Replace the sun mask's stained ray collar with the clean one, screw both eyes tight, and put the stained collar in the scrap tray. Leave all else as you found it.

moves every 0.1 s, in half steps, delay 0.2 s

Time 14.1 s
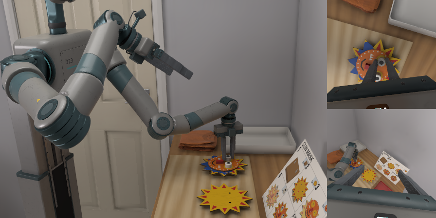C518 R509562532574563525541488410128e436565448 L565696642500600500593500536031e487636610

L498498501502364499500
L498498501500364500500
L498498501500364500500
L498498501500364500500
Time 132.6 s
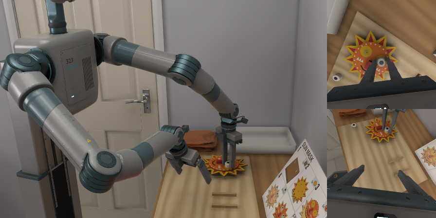C518 R520679573531586540579500438128e447614479 L563696626500600500552500414031e513571587

L498498501499634498500
L498498501500636500500e501506502
L498498501500638500500
L498498501500638500500e505502507
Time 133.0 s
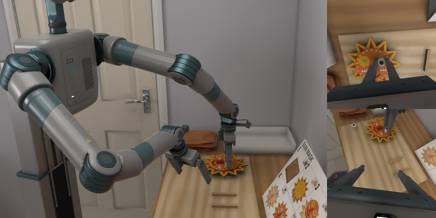C518 R520679573531586540579500439128e447615479 L563696626500600500483500401031e514571587

L498498501500636500500
L498498501500636500500
L498498501500636500500e505504507
L496498501500636500500
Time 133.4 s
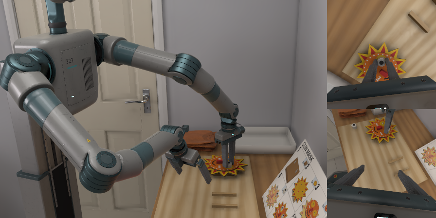C518 R520678573531586540579500439128e447614479 L563696626500600500416500446031e514570587

L496498501500636500500
L496498501500638500500e501506502
L496498501500638500500
L496498501500636500500e505500507
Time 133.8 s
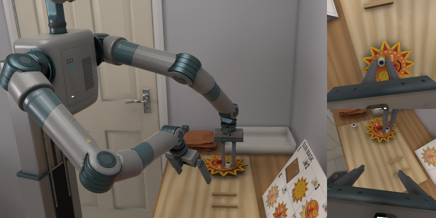C518 R520679573531586540579500438128e447614479 L563696626500600500404500526031e514570587

L496498501500636500500
L496498501500636500500e505500507
L498498501500636500500
L498498501500636500500e505504507
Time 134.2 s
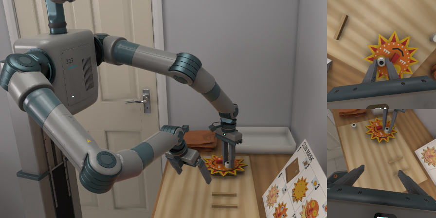C518 R520678573531586540579500438128e447615479 L563696626500600500455500589031e514570588

L497498503500636500500
L497498503500638500500e505498509
L497498503500638500500
L497498503500636500500
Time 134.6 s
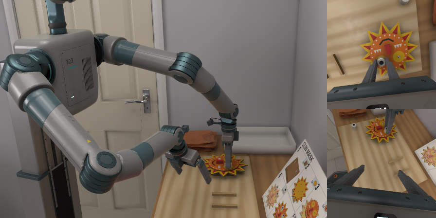C518 R520679573531586540579500438128e447615479 L563696626500600500536500593031e515569588

L497498503500636500500e501504504
L497498503500636500500
L499498503500636500500e505500509
L499498503500636500500
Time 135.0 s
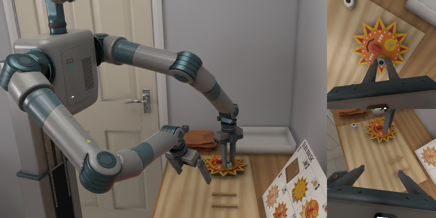C518 R520679573531586540579500438128e447615479 L563696625500600500593500536031e515569589

L499498503500628500500
L499498503500590500500e501502504
L497498503500546500500
hold
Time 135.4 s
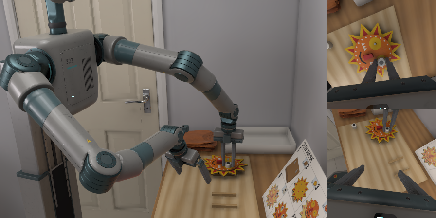C518 R520679573531586540579500439128e447615479 L563696626500600500591500458031e515568589

hold
hold
L496498501500454500510
L496498501500408500507e497508499
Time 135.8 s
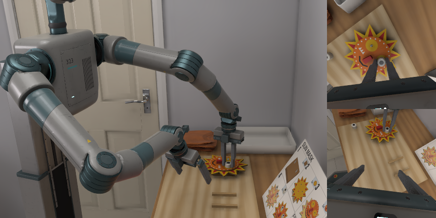C518 R520679573531586540579500439128e447615479 L563696626500600500585500447031e516568590

L497498499500376500500
L498498501500368500500e497508499
L498498501500366500500
L498498501500366500500e497506499
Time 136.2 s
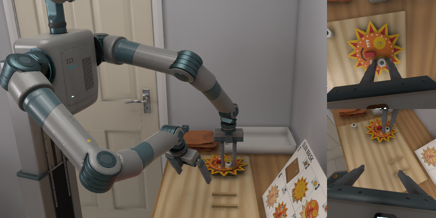C518 R520678573531586540579500439128e447614479 L563696626500600500600500497038e515568589

L497498499500366500500
L498498501500366500500e501508502
L498498501500366500500
L498496501500366500500
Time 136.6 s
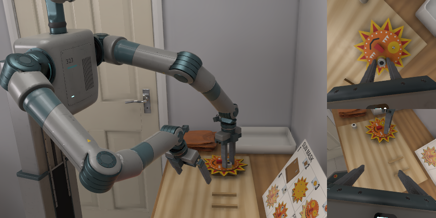C518 R520679573531586540579500439128e447614479 L563697626500600500562500578038e515569588

L498498501500366500500e497508499
L498498501500366500500
L498498501500366500500e505506507
L498498501500366500500
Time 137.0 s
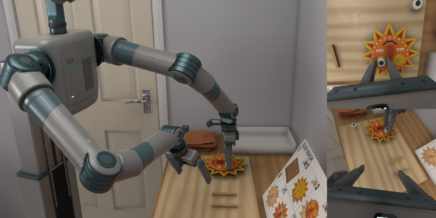C518 R520678573531586540579500438128e447615479 L563696626500600500496500600038e514570588

L497498499500366500500
L498498501500374500500e501504504
L496498500498412501500
L498498501498462501484
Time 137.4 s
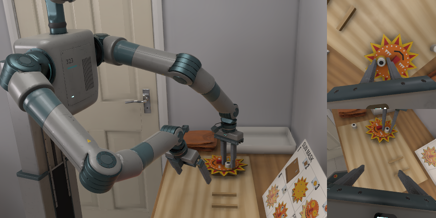C518 R520679573531586540579500438128e447615479 L563696626500600501424500565038e514570588

L498498501500532500500
L498498501500588500500
L498498501499622498500
L498498501499634498500e501504502
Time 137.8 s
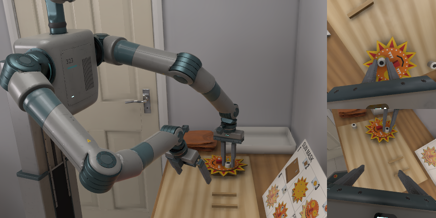C518 R520679573531586540579500438128e447615479 L563697626500600500415500553031e515570588

L498498501499636498500
L498498501499636498500e505496507
L498498501500636500500
L498498501500636500500e505500507
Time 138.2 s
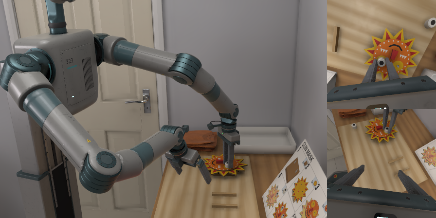C518 R520679573531586540579500439128e447615479 L563697626500600500480500598031e514570588

L498498501500636500500
L498498501498634501500
L498498501498620501500e502500506
L498498501500604500500
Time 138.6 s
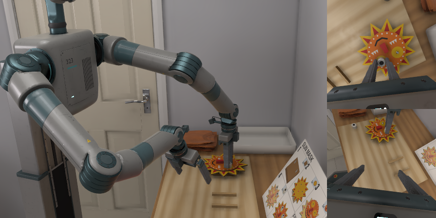C518 R520679573531586540579500439128e447615479 L563697626500600500558500581031e515569588

L498496501499594498500
L499496503499590498500e505500507
L499496503500590500500
L498496501500584500500
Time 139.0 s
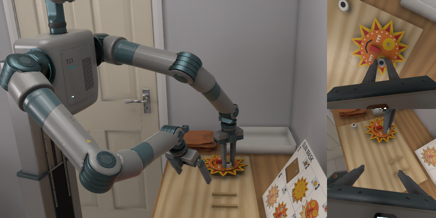C518 R520679573531586540579500438128e447615479 L563697626500600500595500531031e515569588

L498496501500560500500
L498498501500532500500
hold
hold
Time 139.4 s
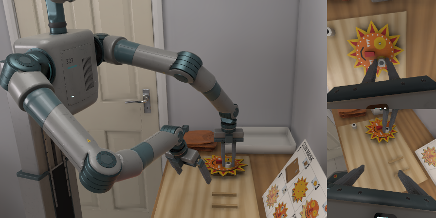C518 R520679573531586540579500439128e447615479 L563697626500600500599500488031e515569589

hold
L498498501499502498510
L498498501499502498509
hold
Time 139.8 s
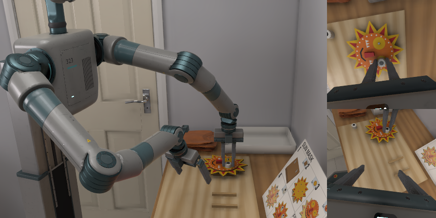C518 R520679573531586540579500439128e447615479 L563697626500600500599500485032e515569589

L498498501500500500500
L496484501500490500500e503488503
L493458505500472500500
L485444512500444500504
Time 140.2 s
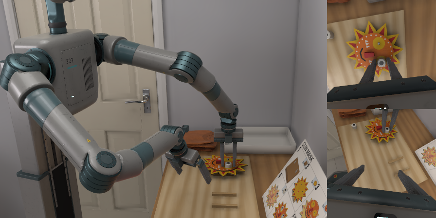C518 R520679573531586540579500438128e447615479 L563697626500600500599500485040e515569589

L469452525500412500500
L457472538500390500500e503478501
L449488546501380502500e509484512
L446496549501376502500
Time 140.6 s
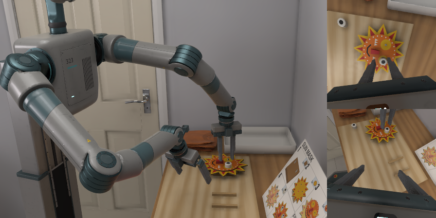C518 R520679573531586540579500439128e447614479 L560689629501600500597499523044e515562587

L446500549501376502500
L446500549500376500500e516490524
L446500549500376500500e507506512
L444500550500376500500e506510510
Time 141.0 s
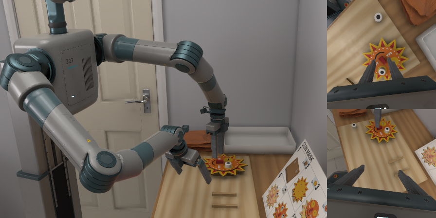C518 R520679573531586540579500439128e447615479 L551688637500600500555500583044e516559589

L442500550498376501500e506518510
Re504504500 L444502550498376501500e507518512
L446500549500376500500e508516514
L448498548500378500500e505520513
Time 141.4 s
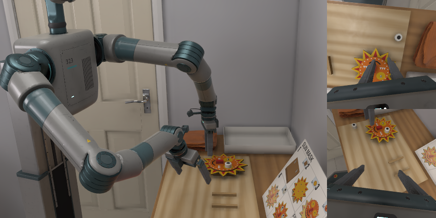C518 R520679573531586540579500439128e447615479 L542689646500600500482500598044e518560591

L444502550500376500500e509520518
L446500549500376500500e510520520
L446502549500376500500e506530515
L449504546500378500500e502538512
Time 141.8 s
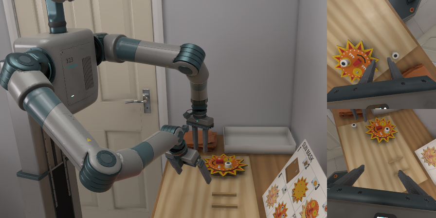C518 R520679573531586540579500439128e447614479 L533689654501600500419501559044e519563594

L450512543498378501500e503542514
L461522532498392501500e501546514
L475532523500414500500e501540514
L487530511500444500500e496538506
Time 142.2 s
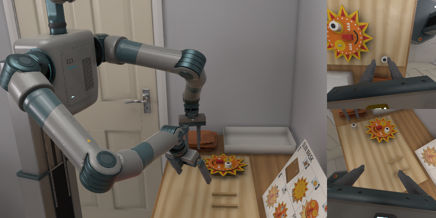C518 R520679573531586540579500439128e447614479 L524690662500600500401500488044e520568597

L493520505500470500500
hold
hold
hold
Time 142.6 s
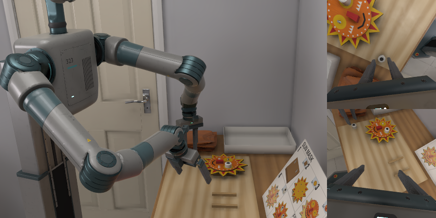C518 R520679573531586540579500438128e447614479 L522695665500600500410500456044e520575599

L499514498
L499532498
L499544498e485550495
L500542500e478558487
L497528499e480546486
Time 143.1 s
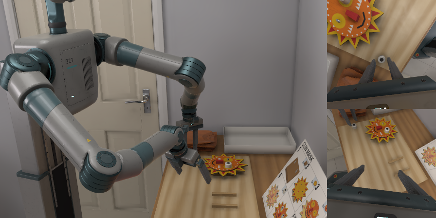C518 R520679573531586540579500439128e447614479 L522698664500600500410500456044e519577599

hold
L497502499
hold
hold
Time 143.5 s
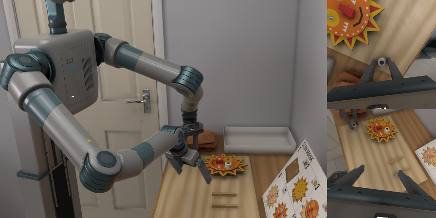C518 R520679573531586540579500439128e447614479 L522704664500600500410500456044e516585597

L498498501500500500479
hold
hold
hold
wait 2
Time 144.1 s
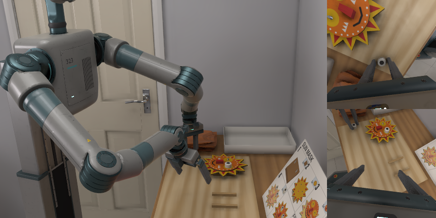C518 R520679573531586540579500439128e447614479 L522704664500600500410500456042e516585597

hold
hold
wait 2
L498472501500490500500
L501444497500474500500
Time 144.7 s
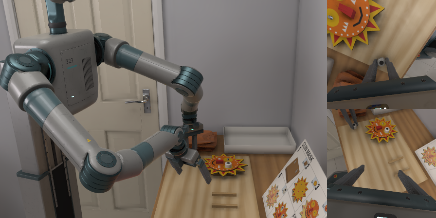C518 R520679573531586540579500438128e447614479 L522704664500600500410500456031e516585597

L520420490500446500500
L541420478500422500500
L564444466500408500500e528388521
L582472457501406502500e524406529
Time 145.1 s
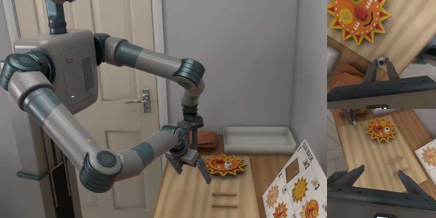C518 R520679573531586540579500439128e447614479 L524695663500600500421500439031e518577597

Re503500501 L590490455500406500500e520430531
L592496456500408500500
L588496455499410498500
Re503500501 L587494458499412498500e496506491
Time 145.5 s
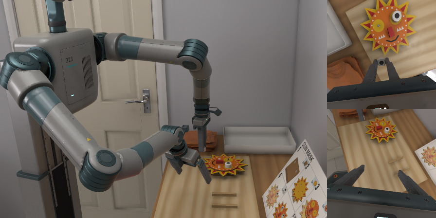C518 R520679573531586540579500439128e446614480 L539690656500600500467500406031e523560601

L582496457499414498500e483536468
L578498459500416500500e479554463
L576502458500418500500e478562466
L566508466502426499500e487552484
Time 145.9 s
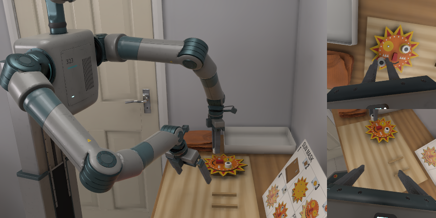C518 R520678573531586540579500438128e447614479 L554689649500600500520500402031e523559601

L544520476501444497500
L522522489499464498500
L505516496499482498500
hold
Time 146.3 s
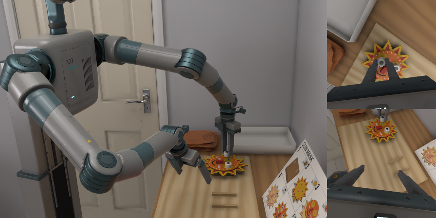C518 R520679573531586540579500439128e447615479 L565692643500600500557501418031e520567597

hold
hold
L497500499
L497504499
L497506499
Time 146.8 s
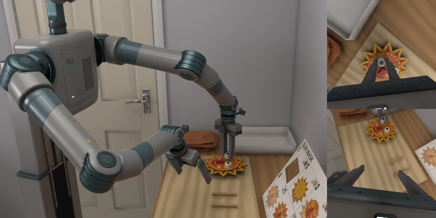C518 R520678573531586540579500438128e447615479 L565693642500600500561500421031e520569597

L497506499
L498504501
L498504501e495520498
hold
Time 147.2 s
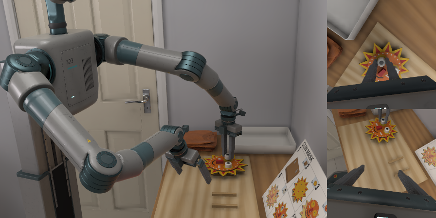C518 R520679573531586540579500438128e447615479 L565694642500600500561500421031e520570597

hold
hold
hold
L497498499500546500500
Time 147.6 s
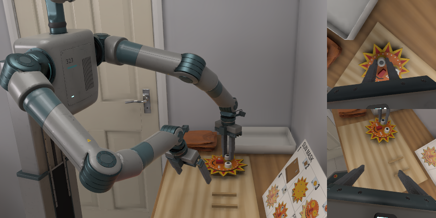C518 R520679573531586540579500439128e447614479 L565695642500600500561500421031e519572597

L497498499500594500500
L497498499500628500500e501508502
L497498499500634500500
L497498499500636500500
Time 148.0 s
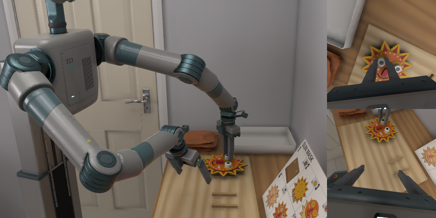C518 R520679573531586540579500439128e447614479 L565695642500600500532500405031e519573596

L497498499500636500500e497508499
L497498499500636500500
L498498501500636500500e502504506
L498498501500636500500
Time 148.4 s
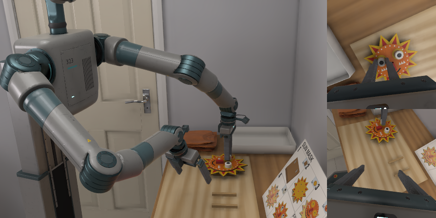C518 R520678573531586540579500439128e447614479 L565695642500600500452500412031e519573596

L498498501500636500500
L498498501500636500500e497508499
L497498499500638500500
L497498499500638500500e501506502
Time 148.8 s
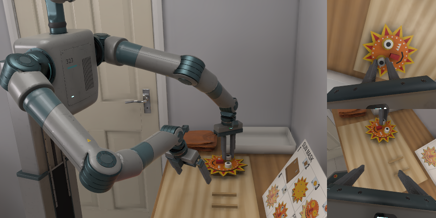C518 R520679573531586540579500438128e447614479 L565695642500600500403500476031e519574596

L497498499500636500500
L497498499500636500500
L497498499500636500500e497508499
L497498499500636500500
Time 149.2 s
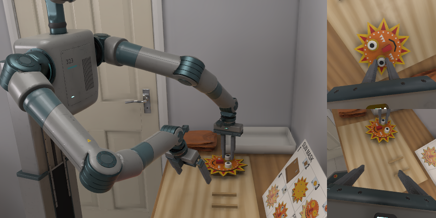C518 R520679573531586540579500439128e447614479 L565695642500600500417500556031e518574595

L497498499500636500500
L497498499500636500500e497510499
L497498499500638500500
L497498499500638500500e501506504
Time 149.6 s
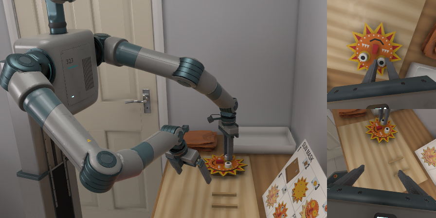C518 R520679573531586540579500439128e447614479 L565695642500600500486500599031e518575595

L497498499500638500500
L497498499500636500500
L497498499500636500500e498514501
L497498499500636500500
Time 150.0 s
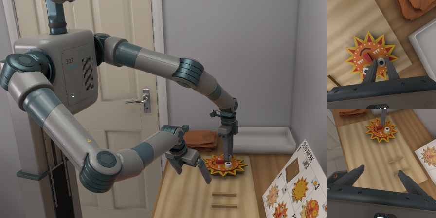C518 R520679573531586540579500439128e447614479 L566695642500600500564500577031e517576594

L497498499500636500500e498510501
L496498500500636500500
L496498500500630500500e498510501
L496498500500590500500
